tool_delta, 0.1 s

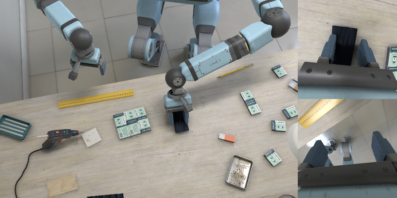R -239 1052 683, 0 100 0, -99 0 17, 94. L 100 1152 509, 9 80 -59, -99 -1 -16, 45. Camera 1938, -1 89 46, 100 1 0

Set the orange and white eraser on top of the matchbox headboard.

R500500500 L500500500500500500503
